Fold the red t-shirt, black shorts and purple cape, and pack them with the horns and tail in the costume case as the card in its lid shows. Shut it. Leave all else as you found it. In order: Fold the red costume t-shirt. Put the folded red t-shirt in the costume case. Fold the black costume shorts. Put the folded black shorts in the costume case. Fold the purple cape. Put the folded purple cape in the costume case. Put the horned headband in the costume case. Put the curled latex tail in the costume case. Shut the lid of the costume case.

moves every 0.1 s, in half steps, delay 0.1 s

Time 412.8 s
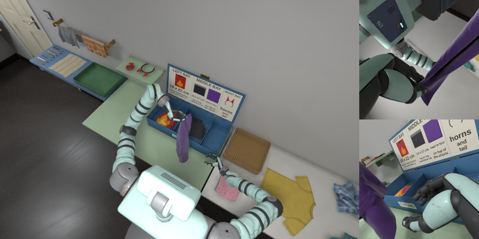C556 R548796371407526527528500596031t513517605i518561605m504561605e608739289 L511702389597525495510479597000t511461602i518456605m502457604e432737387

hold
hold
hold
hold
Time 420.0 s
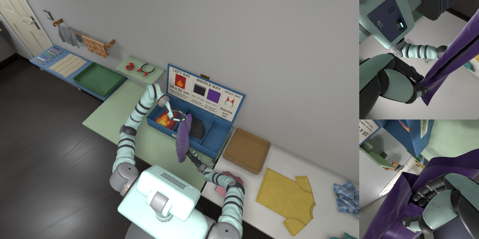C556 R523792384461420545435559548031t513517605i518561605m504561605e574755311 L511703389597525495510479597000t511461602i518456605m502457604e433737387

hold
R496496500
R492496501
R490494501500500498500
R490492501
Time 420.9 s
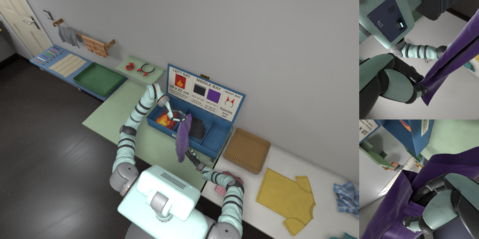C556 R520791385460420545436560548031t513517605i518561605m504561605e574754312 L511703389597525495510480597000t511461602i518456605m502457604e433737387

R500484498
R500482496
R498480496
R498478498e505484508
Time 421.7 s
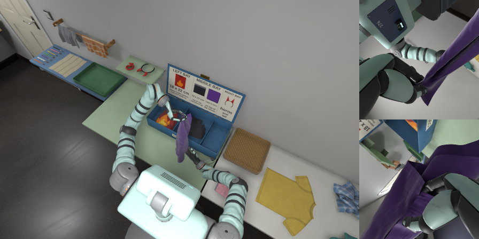C556 R519785385460421545436560548031t513517605i518561605m504561605e577749313 L511702389597525495510479597000t511461602i518456605m502457604e432737387

hold
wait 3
R500498496t500503500i500498500m500499500
Rt500508498i500495499m500497499
R498500498t500504500i500496500m500496500
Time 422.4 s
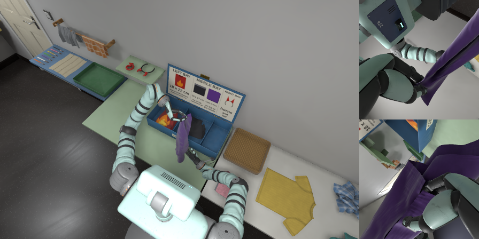C556 R519784385460420545436560548029t513519605i518560605m504561605e578749313 L511703389597525495510479597000t511461602i518456605m502457604e432737387

R498502498502502500500t500508498i500495499m500497499
R498502498t500499501i500500501m500499501
R498502496500500500500t500502500i500496500m500496500
R498502496t500501501
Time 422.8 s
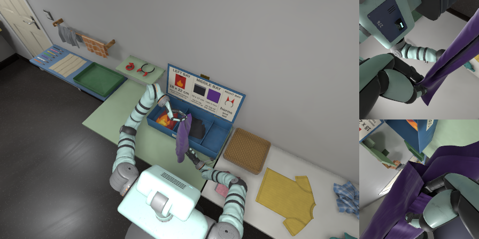C556 R518785385460420545436559549020t513524604i518556605m504558605e577750313 L511703389597525495510480597000t511461602i518456605m502457604e432737387

R498500496t500503501i500495500m500495500
R498500496t500503500i500496500m500495500
R498502498t500504500i500495500m500495500
R498502498t500505500i500495500m500495500
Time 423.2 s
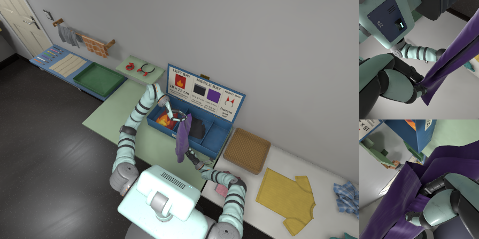C556 R518787385460420545436560549011t513527604i518550605m504551605e576751313 L511703389597525495510479597000t511461602i518456605m502457604e433737387

R498500498i500495500m500495500
R498500496t500505500i500495500m500495500
R498500496t500505500i500494500m500495500
Rt500505500i500494499m500495500
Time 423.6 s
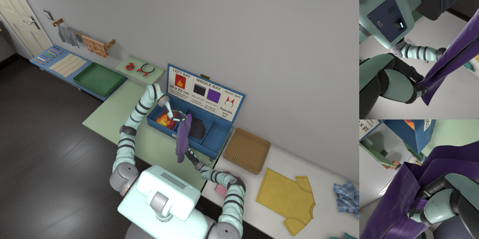C556 R517787385460420545436560549000t513532605i518544606m504545605e575752313 L511703389597525495510480597000t511461602i518456605m502457604e433737387

Rt500505500i500494499m500495500
Rt500507499m500495500
Rt500508499m500495500
Rt501514496i499492497m500496498
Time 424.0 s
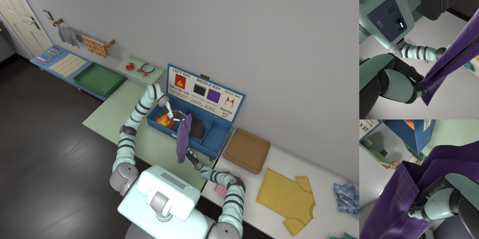C556 R517787385460420545436560549000t512533606i518542605m504541606e575752313 L511703389597525495510479597000t511461602i518456605m502457604e433737387

Rt503527489i497484493m501492495
Rt505538480i496477487m501487492
Rt505537480m501486492
hold
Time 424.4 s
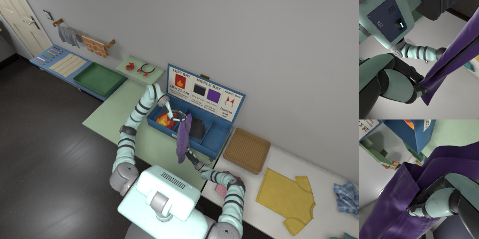C556 R517787385460420545436560549000t512535606i518539604m505541606e575752313 L511703389597525495510479597000t511461602i518456605m502457604e433737387

hold
hold
hold
hold
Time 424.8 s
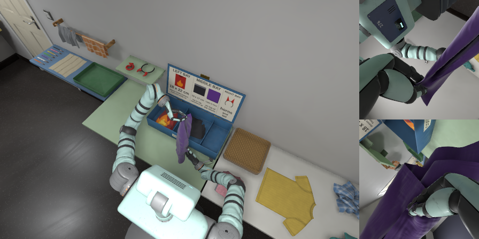C556 R517787385460420545436560549000t512536605i518539605m503538605e575752313 L511703389597525495510480597000t511461602i518456605m502457604e433737387

R504496494504502498500
R509492493508502495500
R511490491511502489500
R513490489513502485500
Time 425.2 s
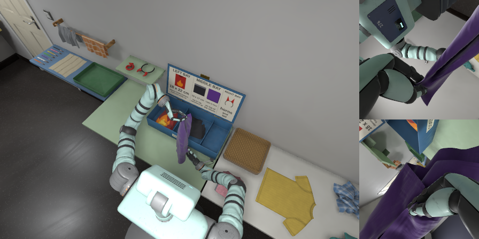C556 R518787384458420542439560552000t512537605i518539605m503537605e576752313 L511703389597525495510480597000t511461602i518456605m502457604e433737387

R515490487513504483500
R517490487513504483500
R517490487511502485500
R515490487511502483500
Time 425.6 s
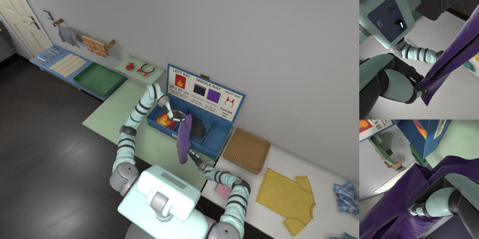C556 R521785382449422536448561559000t512537605i518540605m503537605e580750312 L511703389597525495510480597000t511461602i518456605m502457604e433737387

R517488487511502481500
R515488487511502483500
R515488487509502483500t506535481
R517488485509502481500
